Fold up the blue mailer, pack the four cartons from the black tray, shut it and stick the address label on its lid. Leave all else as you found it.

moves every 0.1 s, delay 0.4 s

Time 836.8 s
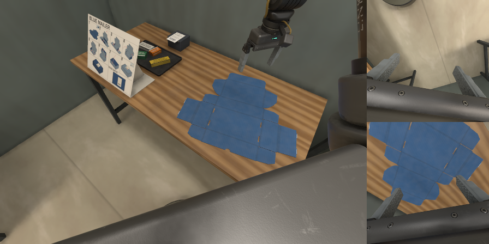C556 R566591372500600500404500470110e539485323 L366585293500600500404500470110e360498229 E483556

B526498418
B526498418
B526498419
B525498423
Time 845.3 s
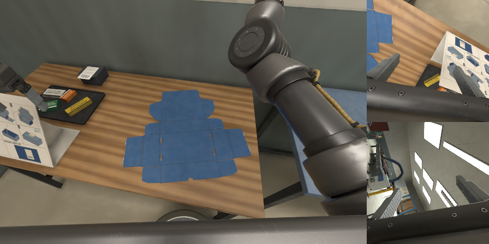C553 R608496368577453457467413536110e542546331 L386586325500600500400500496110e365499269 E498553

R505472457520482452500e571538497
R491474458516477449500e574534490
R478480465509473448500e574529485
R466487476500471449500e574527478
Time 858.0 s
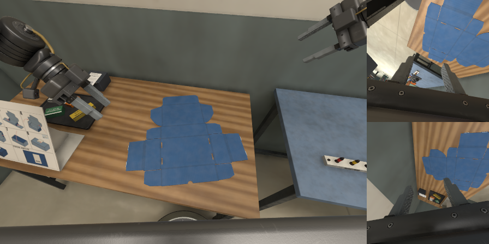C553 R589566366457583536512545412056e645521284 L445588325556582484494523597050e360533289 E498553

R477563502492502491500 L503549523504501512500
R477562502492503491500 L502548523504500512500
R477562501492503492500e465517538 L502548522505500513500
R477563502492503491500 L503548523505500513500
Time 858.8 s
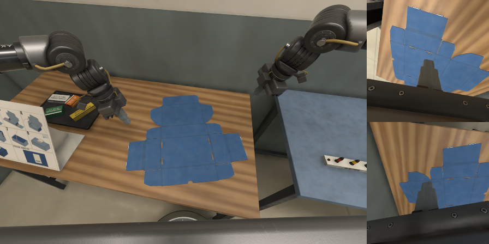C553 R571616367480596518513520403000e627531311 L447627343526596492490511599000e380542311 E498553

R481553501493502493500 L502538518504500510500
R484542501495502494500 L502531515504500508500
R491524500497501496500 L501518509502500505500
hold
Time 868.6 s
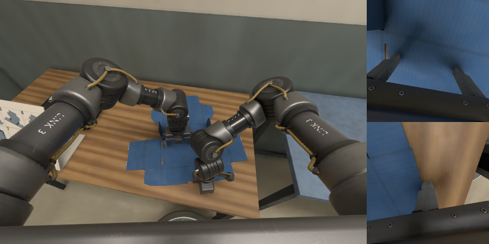C553 R521674297500600500510500400000e565580331 L495673345500600501600500510109e450565329 E498553

R500489507493501500500
R499486508491500499500
R499483509489500499500
R498482511488500500500
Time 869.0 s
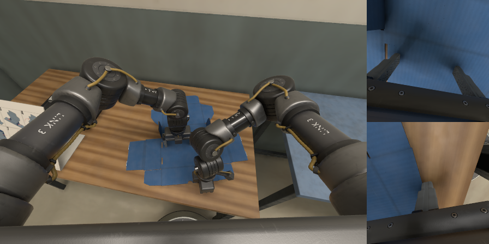C553 R521673298501600497510497401000e566579332 L495673345500600501600500510109e450565329 E498553

R498483513489500500500
R498484515489500500500
R499487510490500499500
R501497495498500500500
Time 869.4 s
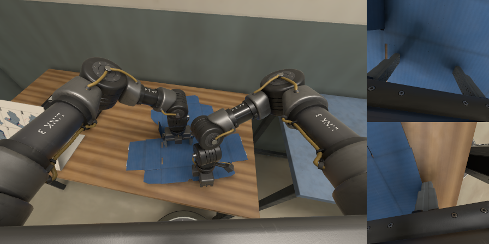C553 R521668299502598483509483402000e569575333 L495673345500600501600500510109e449565329 E498553

R503509481509500501500
R502527480515500502500
R501537490516500502500e486528493
R500530502517500502500
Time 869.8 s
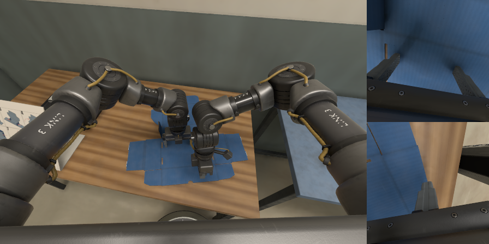C553 R521662302503595469509469405000e572570334 L495673344500600501600500510109e450565329 E498553

R500513510516500501500
R499497511510500501500
R500489509
R500486508
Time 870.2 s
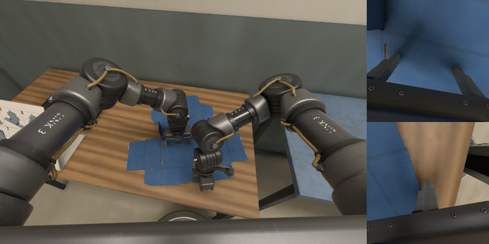C553 R521672296501599488509488401000e569577332 L495673345500600501600500510109e450565329 E498553

R500485509501500500500
R499483511
R499481514501500501500
R499480518500500505500
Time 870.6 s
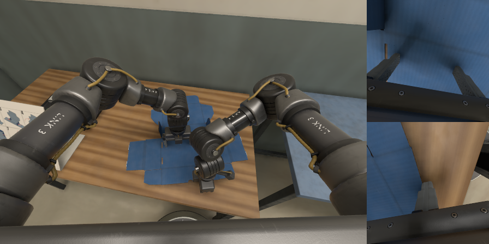C553 R521671298500600500510500400000e565578332 L495673345500600501600500510109e450565329 E498553

R499480523500500509500
R500482529499500512500
R500486534499501513500
R500492539499501513500
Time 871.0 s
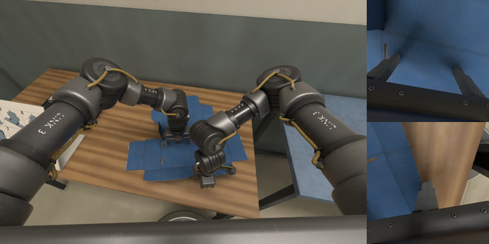C553 R521664301499600500510500401000e566572334 L495673345500600501599500510109e450565329 E498553

R500499542500501512500e545500490
R499508542500500508500e527502493
R498515540
R498521533
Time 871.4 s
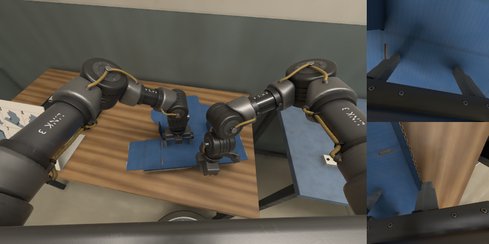C553 R520657310483599498510500400000e582567334 L495673345500600501599500510109e450565329 E498553

R499525525
R500526516
R501526511
R501526508
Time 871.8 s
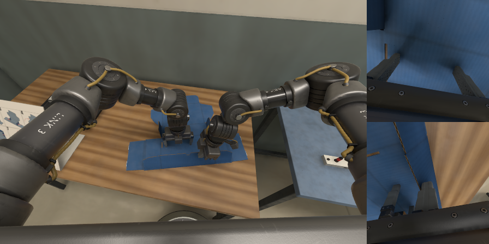C553 R519659325474597498510501400000e593567331 L495673345500600501599500510109e449565329 E498553

R501524506
hold
R502521504
R502520503
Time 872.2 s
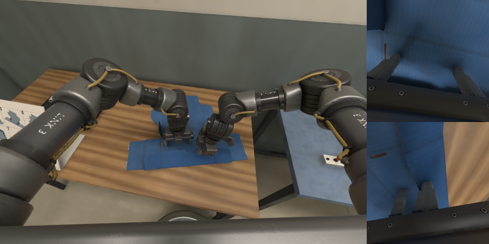C553 R518665331474596499510501401000e592572331 L495673346500600501599500510109e450566330 E498553

hold
hold
hold
hold
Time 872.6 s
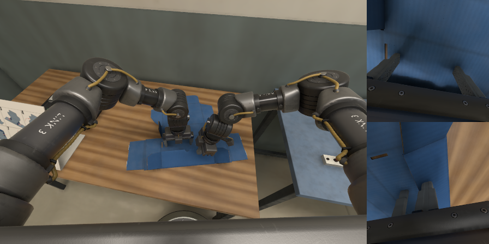C553 R519667332474597499510502400000e592573331 L495673345500600501599500510109e450566330 E498553

R502511499498500500500
hold
hold
hold
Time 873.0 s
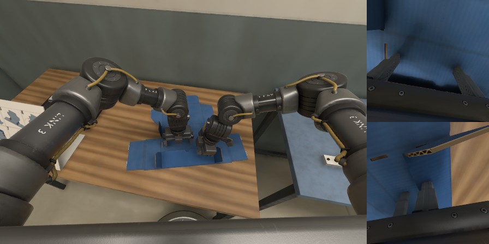C553 R519668332474597500510502400000e591574330 L495673345500600501599500510109e450565330 E498553

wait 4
R510495502499495499528
R519479505501490497500
R527463512503484496500e514461503
R527455517505480496500e513452503
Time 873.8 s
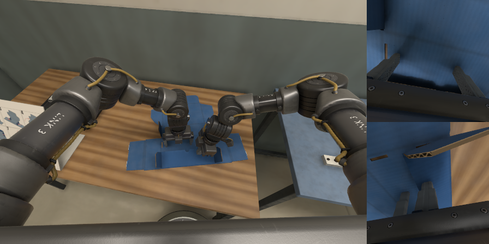C553 R519668332474596500509502400000e592574330 L495673345500600501599500510109e450565329 E498553

R522462522506475495500e505458503
R517475526507471493500
R510488529507469492500
R506496530507469492500
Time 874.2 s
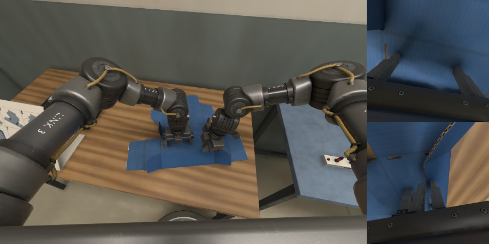C553 R525658333477597499525505403020e595566330 L495673345500600501599500510109e449565329 E498553

R504500532507469493500
R503501533508469493500
R503502532508469493500e479487505
R503501531509470493500e481488504
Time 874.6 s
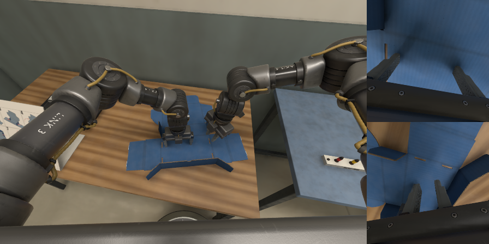C553 R531649343486599502560510421028e595553331 L495673345500600501599500510109e450565329 E498553

R502501532509470493500
R502502532508470493500 L499511499501500502500
R502505532508469493500 L499511499505500503500e503510498
R502511530508471493500e491509503 L499511499511500503500e500513498
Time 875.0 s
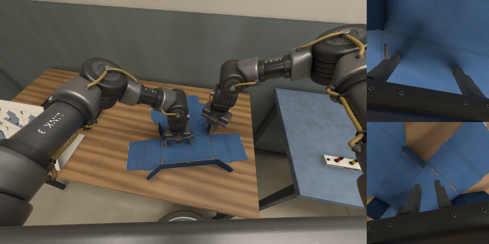C553 R532649355494599508588509454028e587548333 L495673344500600501599500510109e450565329 E498553

R501521521506480495500e495520501 L499510499515500503500e502512498
R501531511503490498500e495526501 L499510499516500504500e506511497
R500535505 L499510499517500504500e508515496
R501532503 L499510499516500503500e508518495
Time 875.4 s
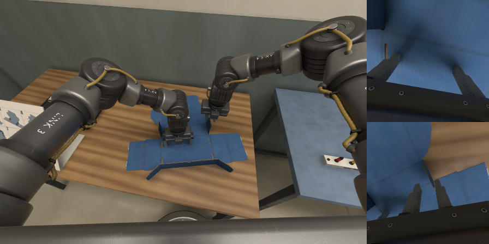C553 R533649367498598518600503495028e581545334 L495673344499600505599500510109e449565329 E498553

R500521501 L499511499510500503500e507518495
hold
R500503501
hold
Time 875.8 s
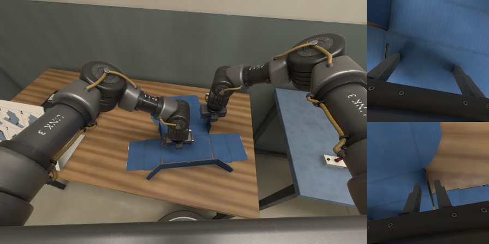C553 R533660371498598521600500508028e578554335 L495672344497596529599500510109e449567329 E498553

hold
R500501502
hold
R500502503
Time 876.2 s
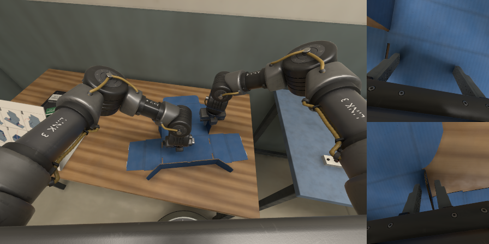C553 R533664371498598522600500508028e577558335 L495672345496593535599500510109e449570328 E498553

R500502504
R500502503
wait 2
R500501501500500500497
hold
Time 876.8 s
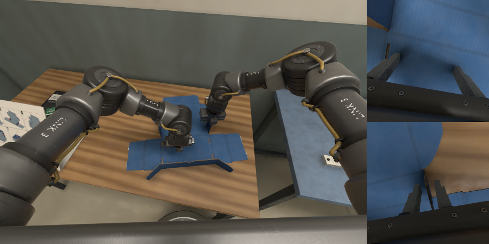C553 R533664371498598522600500508028e577558335 L495672344496593535599500510109e449570328 E498553

R500502502499500500497
hold
R500502502500500500497
hold
R501501501500500500497
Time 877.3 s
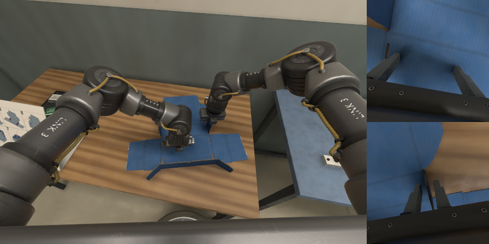C553 R533664371498598522600500508025e577558335 L495672344496593535599500510109e449570328 E498553

hold
R500501502499500500497
hold
R500502502500500500497
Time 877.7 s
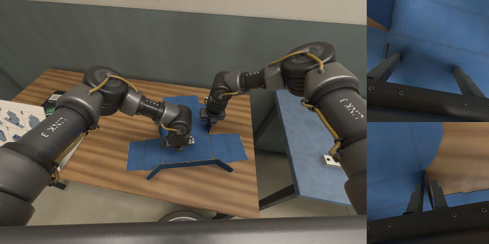C553 R533664371498598522600500508019e577558335 L495672344496593535599500510109e449570328 E498553

R500502501
R500502501500500500497
hold
R501501502500500500497
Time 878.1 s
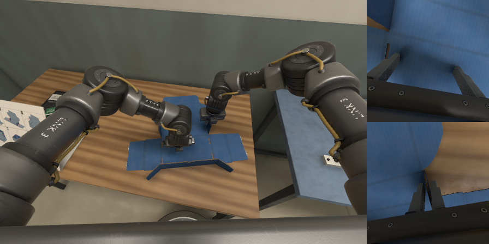C553 R533664371498598521600500508013e577558335 L495672344496593535599500510109e449570328 E498553

hold
R502500500499500500500
R501497497499499499500
R501493492499498499500
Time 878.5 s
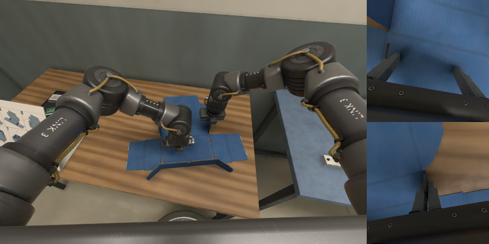C553 R533664371498598522600500508004e577558335 L495672344496593535599500510109e449570328 E498553

R501490485500499499506
R501488478501499500500
R501489473503499501506
R502494470507498501500
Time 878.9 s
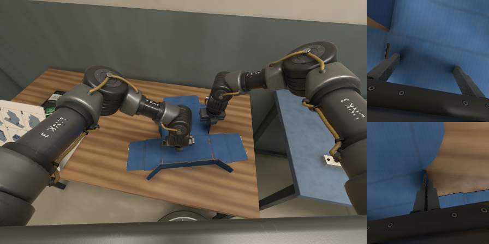C553 R533664371497598521600501509002e578558335 L496672344496594535600500510109e449570328 E498553

R502500468510498501500
R502508467511498501500e512518496
R501515468510499501506e510530495
R501522471506499501500e506530496
